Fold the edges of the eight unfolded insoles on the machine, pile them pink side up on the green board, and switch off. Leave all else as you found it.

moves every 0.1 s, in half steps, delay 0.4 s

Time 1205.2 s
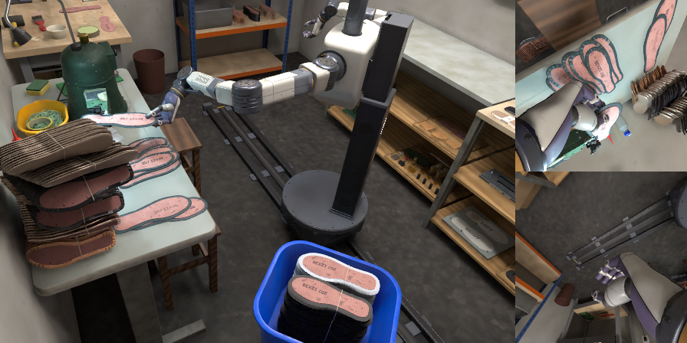C541 R583705804431532565523595478022t515528625i521565625m504565626r488565621l473567609e682669746 L420700546429490430498401516000t515463625i522448626m504449624r488452622l473451609e507663530

L511500455500524500500
L510500448500528500500
L512500443500530500500
L508500439500530500500
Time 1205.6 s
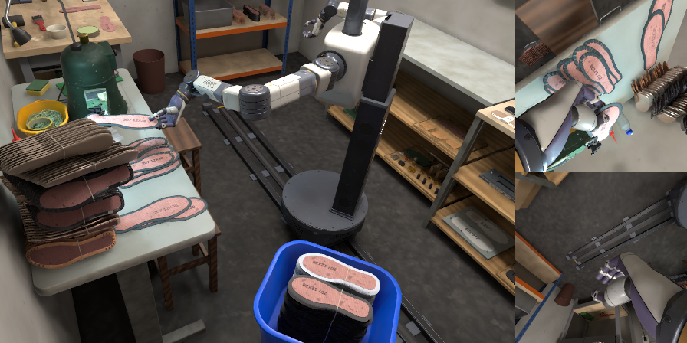C541 R583705804431532565523595478022t515528625i521565625m504565626r488565621l473567609e682669746 L423700542422490438500401516000t515463625i522448626m504449624r488452622l473451609e515664521

L499500442500532500500
L494502445500532500500
L489500445500532500500
L486500444500532500500e554512479
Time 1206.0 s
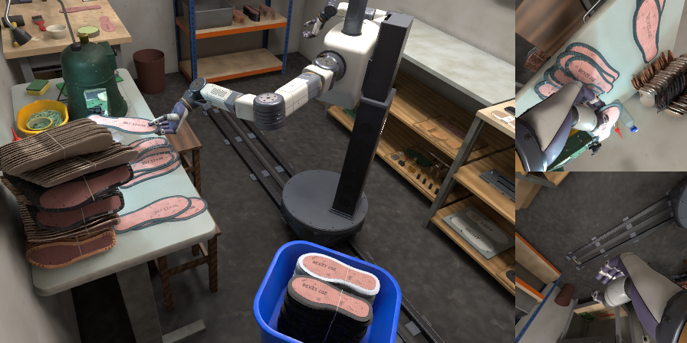C541 R583706804431532565523595478022t515528625i521565625m504565626r488565621l473567609e682669746 L424700533413490452502401516000t514463625i522448626m504449624r488452622l473451609e526665513

L483500445500532500500
L484500456500526500500t503484494r501503498
L485500465500520500500
L486500474500518500500
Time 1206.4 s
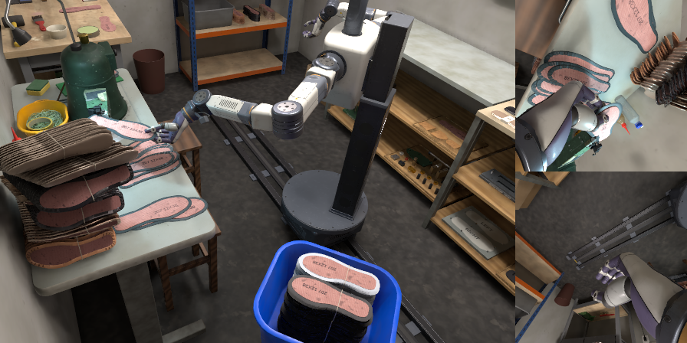C541 R583705804431532565523595478022t515528625i521565625m504565626r488565621l473567609e682670746 L422700522404490475506401514000t514463625i522448626m504449624r488452622l473451609e541667504

L488500475500516500500r500501499
L488500479500514500500
L489502482500510500500
L490500486500510500500
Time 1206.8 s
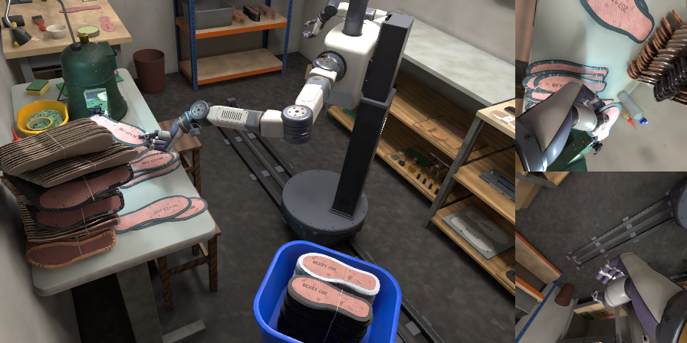C541 R583705804431532565523595478022t515528625i521565625m504565626r488565621l473567609e682670746 L419700514401490491509401513000t515463625i522448626m504450624r488453621l473451609e546668503

L490500486500510500500
L490500486500510500500
L490500486500510500500
L489498488500510500500
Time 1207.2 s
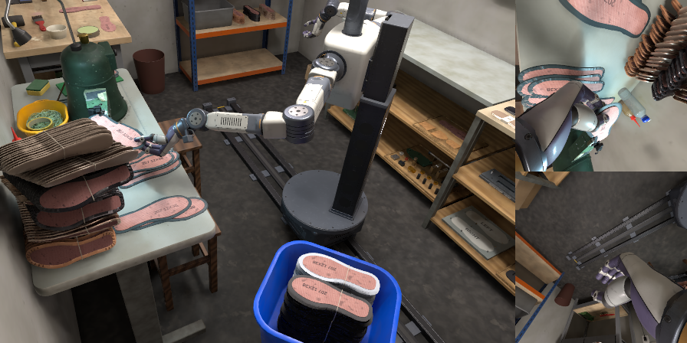C541 R583705804431532565523595478022t515528625i521565625m504565626r488565621l473567609e682670746 L417700511400490500510401512000t515463625i522448626m504449624r488452621l473451609e546667503

L489500488500508500500
L491500488500508500500
L491500490500508500500
L491500488500508500500
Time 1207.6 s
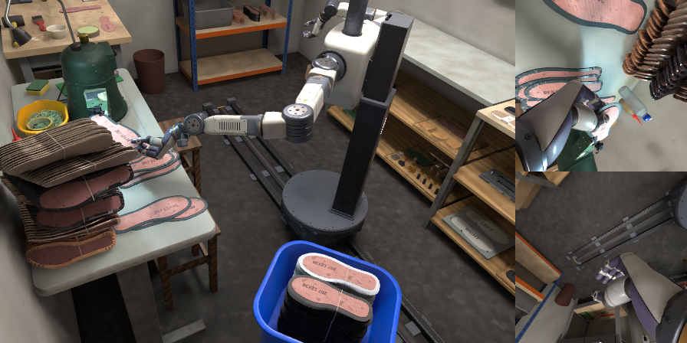C541 R583705804431532565523595478022t515528625i521565625m504565626r488565621l473567609e682670746 L415700508401490507511401512000t515463625i522448626m504449624r488452621l473451609e545666503

L491502488500508500500
L491500490500508500500
L491500490500508500500
L491500490500508500500
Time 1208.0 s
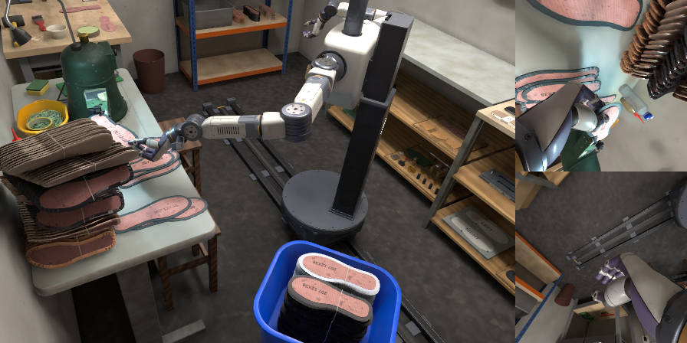C541 R583705804431532565523595478022t515528625i521565625m504565626r488565621l473567609e682670746 L413700506401490513511401511000t515463625i522448626m504449624r488452621l473451609e543666504

L491500490500510500500
L491500488500510500500
L489500488500510500500
L489502488500510500500
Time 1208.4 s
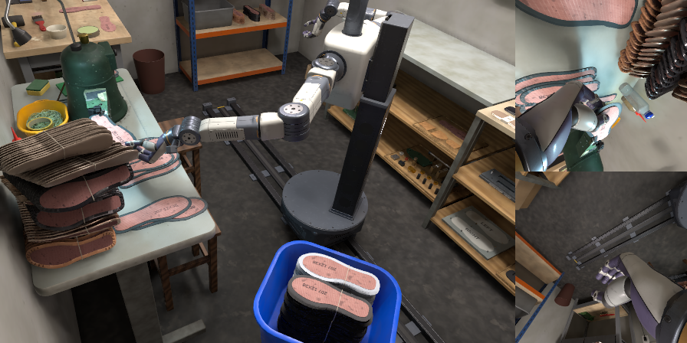C541 R583705804431532565523595478022t515528625i521565625m504565626r488565621l473567609e682670746 L411700504402490518512401510000t515463625i522448626m504449624r488452621l473451609e541667504

L489500490500510500500
L493500491500510500500
L494500492500510500500i498509496m500503499r500501500
L499500496499510502500
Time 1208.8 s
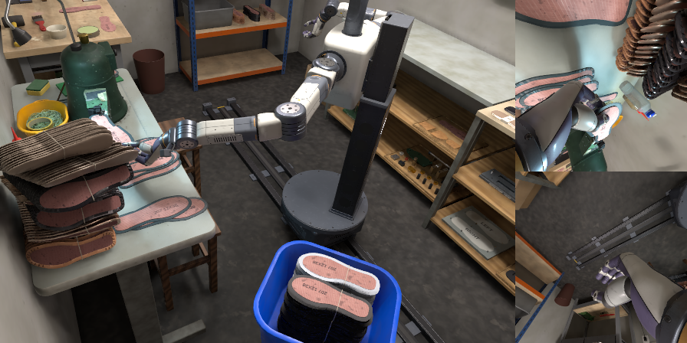C541 R583705804431532565523595478022t515528625i521565625m504565626r488565621l473567609e682670746 L410700503403490524512401509000t515463625i522448626m504449624r488452621l473451609e539667505

L503498499
L504500501500506500500
L502498501500506500500
L498500499500506500500i500508497
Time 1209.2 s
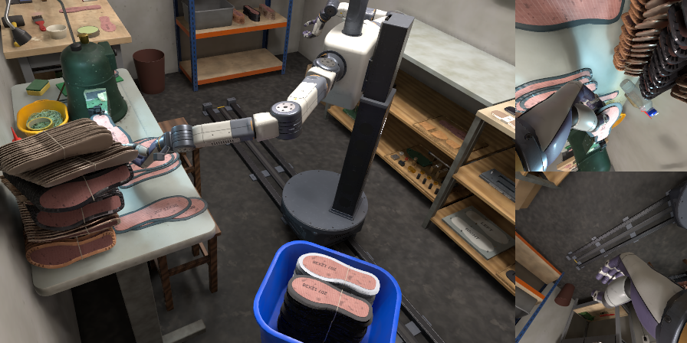C541 R583705804431532565523595478022t515528625i521565625m504565626r488565621l473567609e682670746 L408700501406490532513401508000t515463625i521448626m504450624r488452621l473451609e536667507

L496500501500506500500
L492502497501508498500
L489502494500510500500
L487502494500510500500
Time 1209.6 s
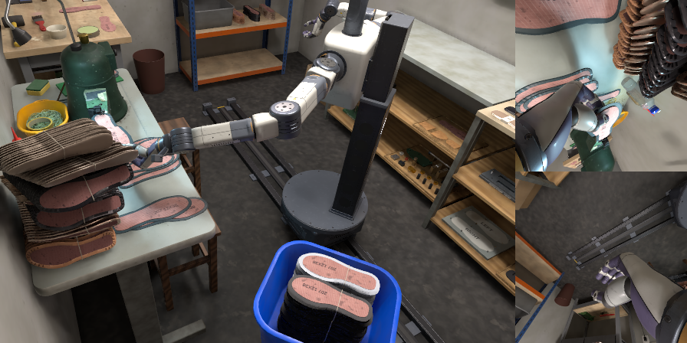C541 R583705804431532565523595478022t515528625i521565625m504565626r488565621l473567609e682670746 L408700501407490536514401508000t515463625i520448625m504450624r488452622l473451609e536667507

L487500495500510500500
L490498499
hold
hold
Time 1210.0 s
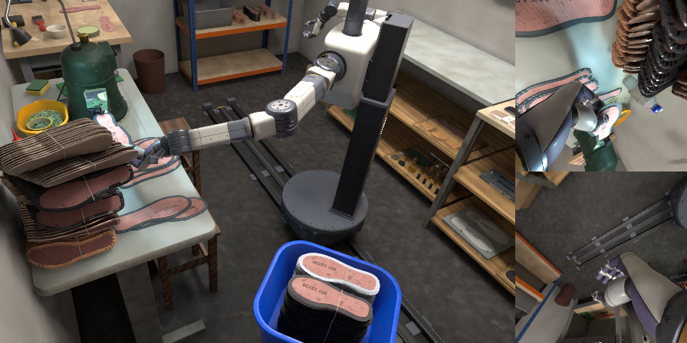C541 R583705804431532565523595478022t515528625i521565625m504565626r488565621l473567609e682670746 L407700500409490541514401507000t515463624i521448626m504450624r488452622l473451609e531666509

hold
R496500499500498500500t500499500m500501500r500501500l500501500 L503500497
R473498497502492501500t500488500i500512501m500513500r500511500l500513500 L515500488
R448498492504484501500i500512500 L530498481
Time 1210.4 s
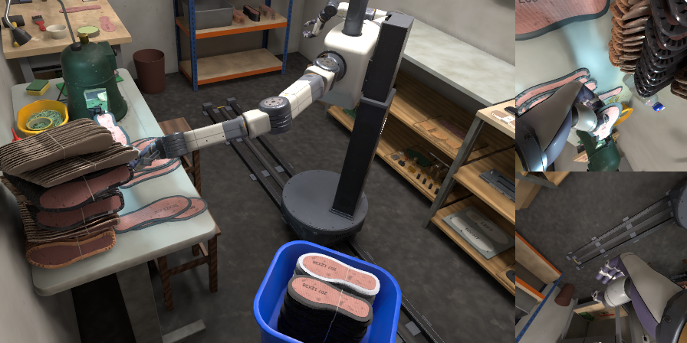C541 R583705804431532565523595478022t515528625i521565625m504565626r488565621l473567609e682670746 L405700500411490544514401507000t515463624i521448626m504449624r488452622l473451609e528666511

R434496490505478504500t500490500i500510500r500510500 L545494475
R432496487505476504500 L557488477
R434494483507476505500l500501500 L567482485500502500500
R433496481505476504500 L571478497e579522468
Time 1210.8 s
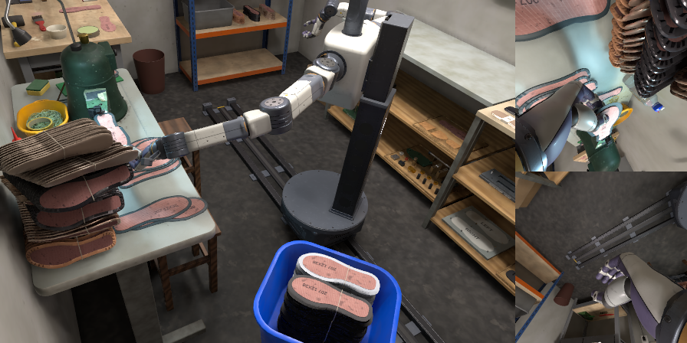C541 R581705804430531564523595479028t515526625i521568626m504568626r488568621l472570610e681669747 L406700500411490544514401507000t515463624i521448626m504449624r488451622l473451609e529666511

R435496480505476504500 L565480525500508500500e579518474
R436496478505476504500 L557486556502512501500
R437496474505476504500 L544494592500518500500
R438494472504476506500 L536498614500522500500
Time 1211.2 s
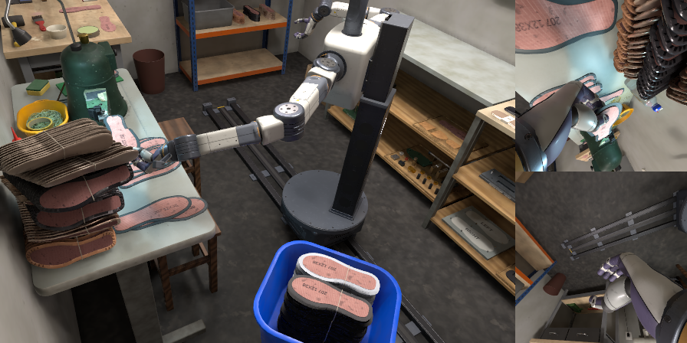C541 R566704800419527552524596487047t515516625i521578626m504578626r488578621l472580609e673667754 L419697495411490545514401507000t515463624i521448626m504449624r488452622l473451609e545669503

R441494469504476506500 L530500627500524500500
R442496465504476506500 L530500627500524500500e516502497
R444496461505476504500 L530500627500524500500e509506499
R446494460504476506500 L530500627500524500500
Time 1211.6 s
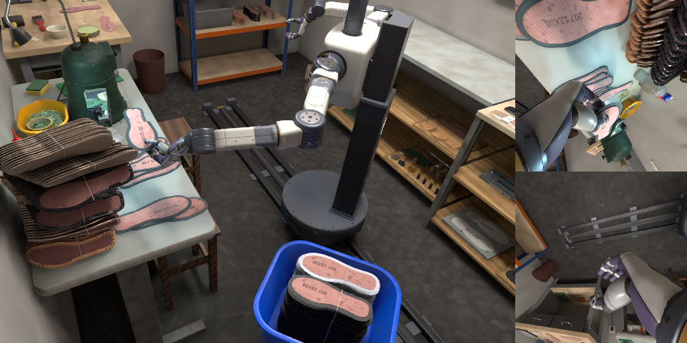C541 R552703795411523538523597494047t515516625i521578626m504578626r488578621l472580609e666666758 L429695508415490552515401505000t515463624i521448626m504449624r488452622l473451609e556670500

R447494456502476505500 L529500629502524501500
R450496455502476505500 L531502629500524500500
R451494451504476506500 L529500629500524500500
R454494450504476506500 L529500629500524500500
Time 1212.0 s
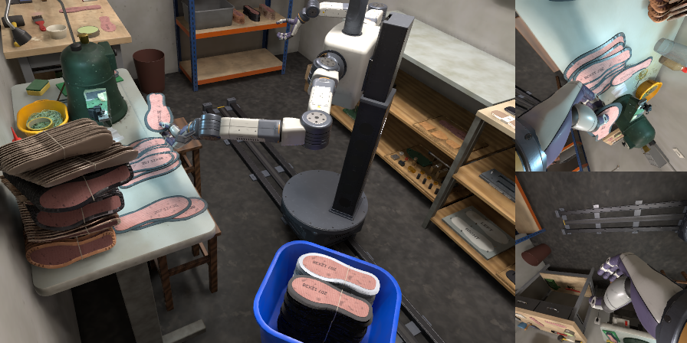C541 R542702788405519526520598500047t515516625i521578626m504578626r488578621l472580609e661665760 L435695531423491563515401504000t515463624i521448626m504449624r488452622l473451609e559670499

R455494446502476507500 L529502629500522500500e466494507
R460496446502476507500 L530500627500522500500e460500511
R462494444502476507500 L529500629500522500500
R463494443502476505500 L527498628502522501500
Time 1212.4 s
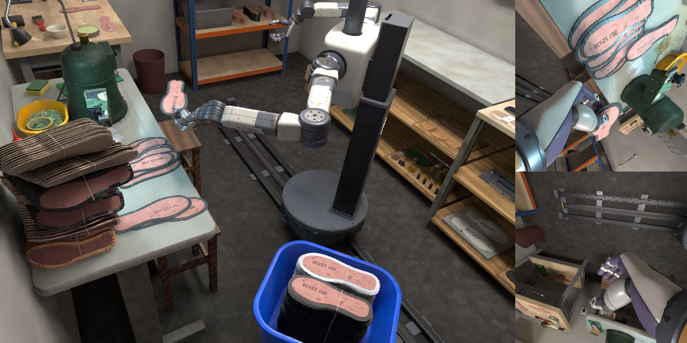C541 R530701777401514508515599506047t515516625i521578626m504578626r488578621l472580609e653664764 L442695561436490576516401501000t515463624i521448626m504449624r488452622l473451609e555667500

R465494441501476504500 L529502631500522500500
R468496440501478504500e472492507 L527502628500522500500e461498516
R470494439502478507500e473490505 L527502628500522500500
R473494438502478507500 L527498628500522500500
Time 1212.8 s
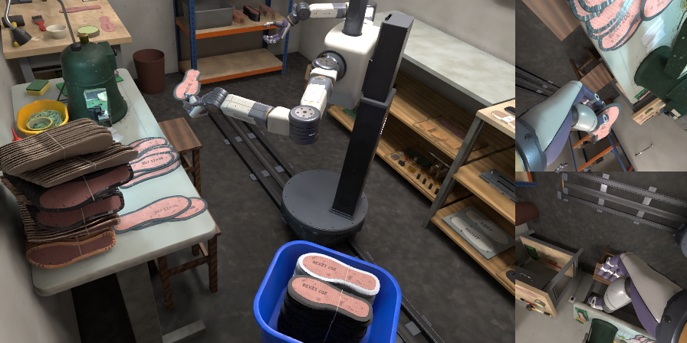C541 R523700767401510494510599509047t515516625i521578626m504578626r488578621l472580609e649664765 L448695583446490584516401499000t515463624i521448626m504449624r488452622l473451609e549667502

R476494435500478506500 L527502630500522500500
R479496433500478506500 L528500633500522500500
R480496436500478506500 L525500629500522500500
R481494434501478504500 L526500632500522500500
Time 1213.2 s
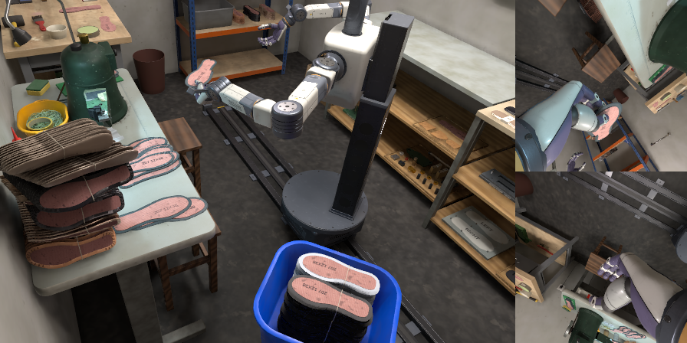C541 R516698753403506477504599512047t515516625i521578626m504578626r488578621l472580609e642663767 L455695613461490592516401496000t515463624i521448626m504449624r488452622l473451609e531666509

R483494433501480504500 L525502629500520500500
R488494432500480506500 L523500629500520500500
R490494433498480506500 L523500629500520500500
R489494439498480506500 L521500622501518498500
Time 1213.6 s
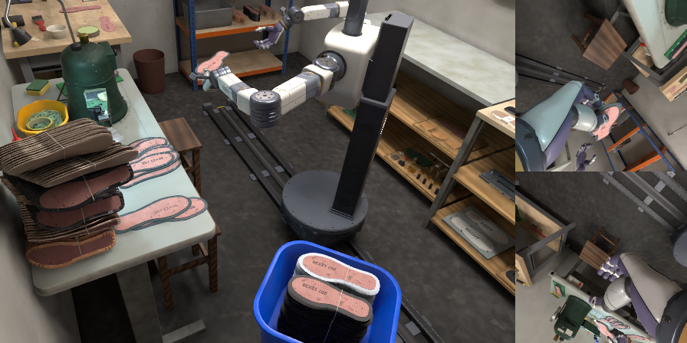C541 R512697741407503464498599512047t515516625i521578626m504578626r488578621l472580609e637663768 L460695636474490596515401494000t515463624i521448626m504449624r488452622l473451609e518664519

R493498459 L515500579501512498500
R496500482e489494500 L506500532500506500500
hold
Lm501504498
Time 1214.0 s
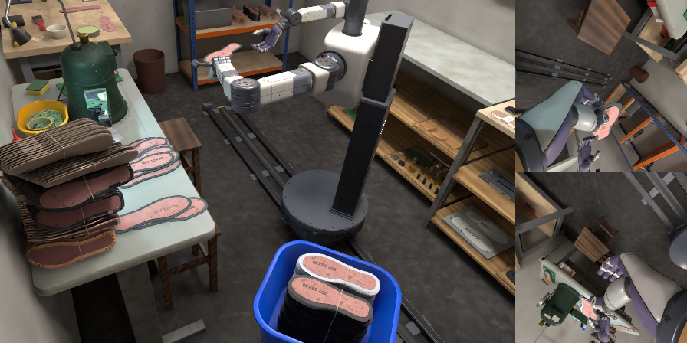C541 R509696727413500451493599511047t515516625i521578626m504578626r488578621l472580609e632663768 L465695663488490599514401492000t515463624i521448626m504449624r488452622l473451609e502664537

hold
L499500502
hold
hold
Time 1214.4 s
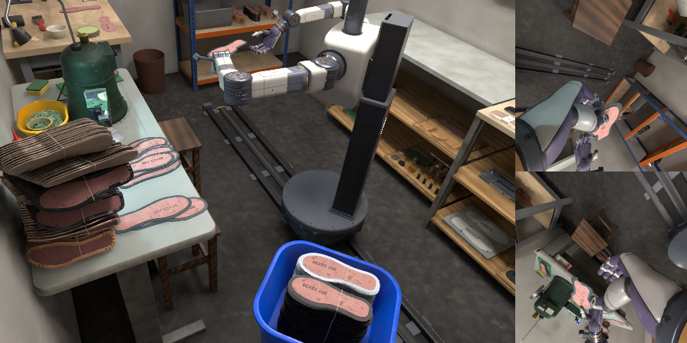C541 R508695721415498447491599510047t515516625i521578626m504578626r488578621l472580609e629663768 L467695673494490599513401491000t515463624i521448626m504449624r488452622l473451609e497663545

hold
R499500502
hold
hold
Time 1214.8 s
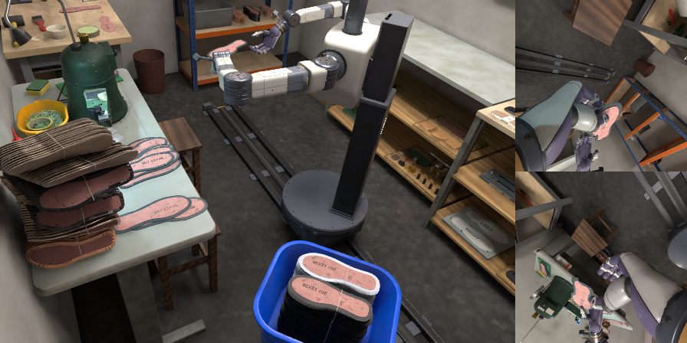C541 R508695721415498447491599510047t515516625i521578626m504578626r488578621l472580609e629663768 L467696673494490599513401491000t515463624i521448626m505450624r488452621l473451609e497664545

hold
hold
hold
hold
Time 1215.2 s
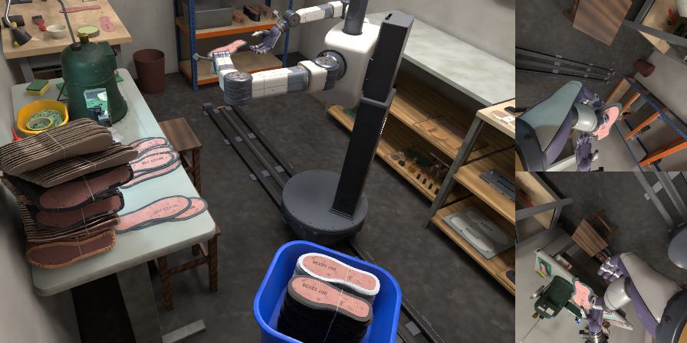C541 R508695722415498447491599510047t515516625i521578626m504578626r488578621l472580609e629663768 L467696673494490599513401491000t515463624i521448626m505450624r488452621l473451609e497664545

hold
hold
hold
hold
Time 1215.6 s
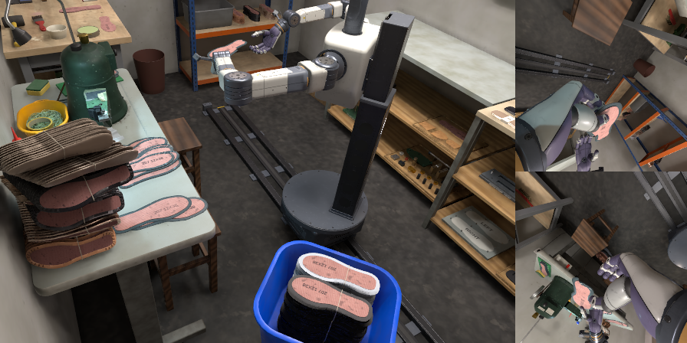C541 R508695722415498447491599510047t515516625i521578626m504578626r488578621l472580609e629663768 L467696673494490599513401491000t515463624i521448626m505450624r488452621l473451609e497664545

hold
hold
hold
hold
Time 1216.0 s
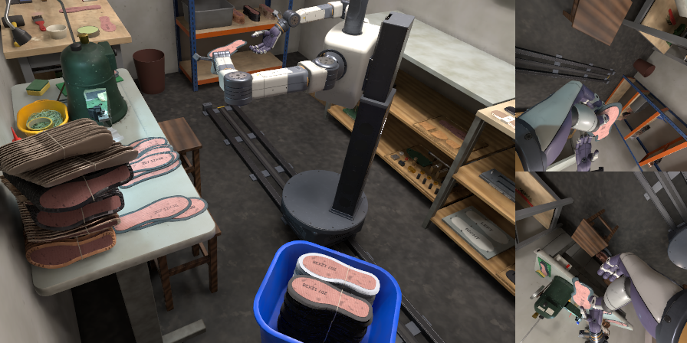C541 R508695722415498447491599510047t515516625i521578626m504578626r488578621l472580609e629663768 L467696673494490599513401491000t515463624i521448626m505450624r488452621l473451609e497664545

hold
hold
hold
hold
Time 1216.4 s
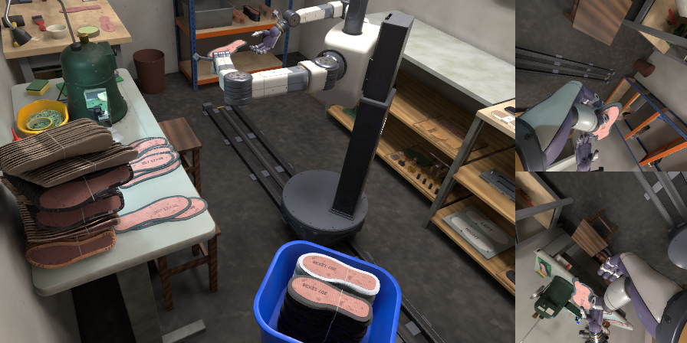C541 R508695722415498447491599510047t515516625i521578626m504578626r488578621l472580609e629663768 L467696673494490599513401491000t515463624i521448626m505450624r488452621l473451609e497664545

hold
hold
hold
hold
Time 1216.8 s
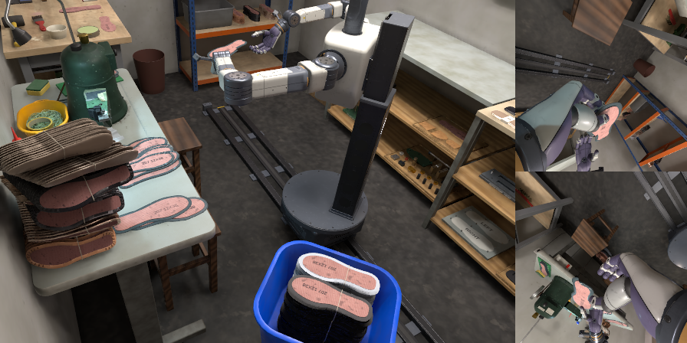C541 R508695722415498447491599510047t515516625i521578626m504578626r488578621l472580609e629663768 L467696673494490599513401491000t515463624i521448626m505450624r488452621l473451609e497664545

L501500492500498500500
L497500448500492500500
L494500401500484500500
L491500368500480500500i499507498
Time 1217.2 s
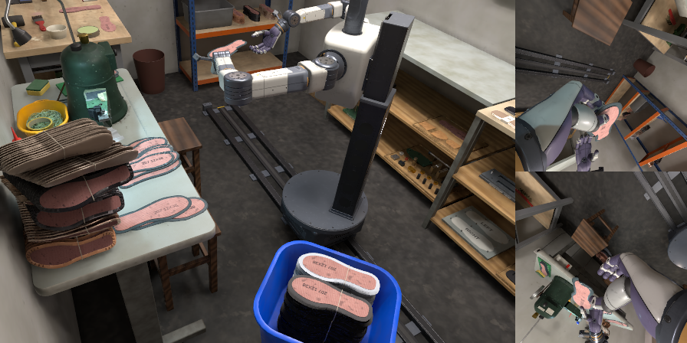C541 R508695722415498447491599510047t515516625i521578626m504578626r488578621l472580609e629663768 L467696673494490599513401491000t515463624i521448626m505450624r488452621l473451609e497664545

L492500366502478501500
L490502370502478501500
L488502371500478500500
L486502370500480500500
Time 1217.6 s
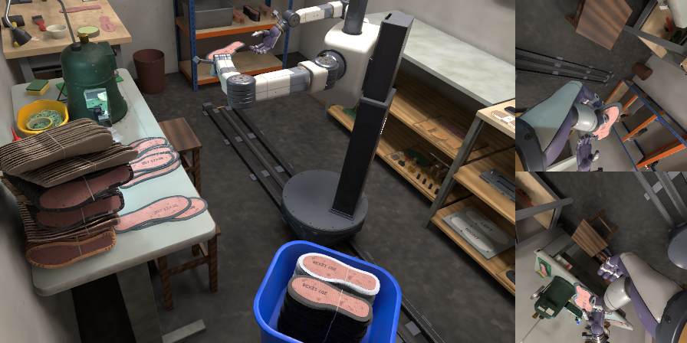C541 R508695722415498447491599510047t515516625i521578626m504578626r488578621l472580609e629663768 L466696660486490599514401492000t515463624i521448626m505450624r488452621l473451609e506664532

L486502370500478500500
L484500369500478500500e599506441
L481500371500476500500e597508451
Re500498500 L480502370502476501500e593510463
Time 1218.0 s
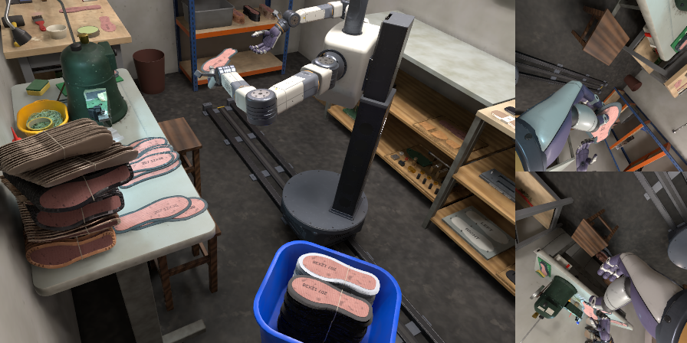C541 R508695722415498447491599510047t515516625i521578626m504578626r488578621l472580609e629663768 L463696633471490595515401494000t515463624i520447626m505450624r488452621l473451609e524665514

L479502372502476501500e587510469
L479502372500476500500
L477502371500476500500
L474500374499476502500
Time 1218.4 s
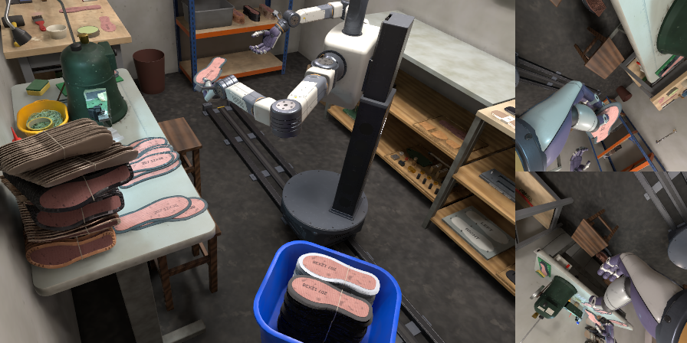C541 R508696722415498447491599510047t515516625i521578626m504578626r488578621l472580609e629664768 L460696610459490591516401496000t515463624i520447626m505450624r488452621l473451609e539666506

L472500374499474502500
L473502376500474500500e544512494
L472502374500474500500e537514496
L469502375500474500500e526514498
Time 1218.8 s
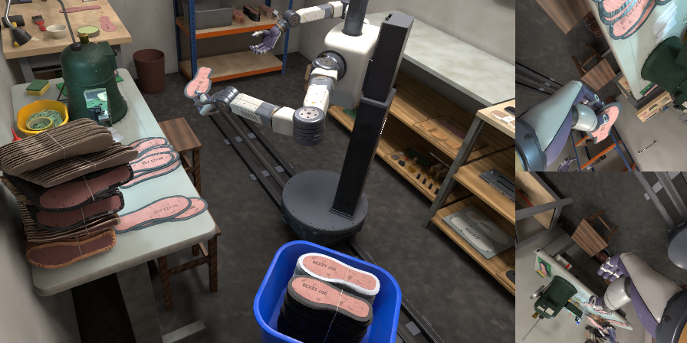C541 R508695722415498447491599510047t515516625i521578626m504578626r488578621l472580609e629663768 L455697581443489581517401499000t515463624i520447626m505450624r488452621l473451609e558668499

L468502374500472500500e520506498
L467502376500470500500e511504500
L465502376499470502500
L462500379499470502500
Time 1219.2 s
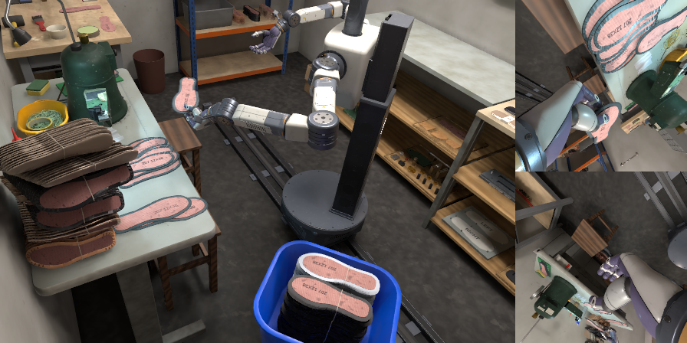C541 R508695722415498447491599510047t515516625i521578626m504578626r488578621l472580609e629663768 L448697555429489570517401502000t515463624i520447626m505450624r488452621l473451609e566670498

L460502378500468500500
L459502382500468500500
L455502380500466500500e467498503
L453502380499464502500
